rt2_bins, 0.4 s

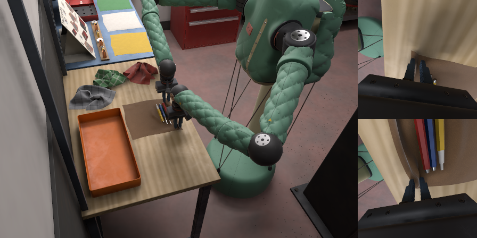R 588 -23 863, 0 0 -100, 100 0 0, 14. L 587 177 863, 0 0 -100, 100 -1 0, 14. Base. Camera 966 1176 2011, -25 -65 -72, -95 31 5

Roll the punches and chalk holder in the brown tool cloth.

0 132 128 128 128 127 128 244 132 128 128 128 128 130 240 128 128 128
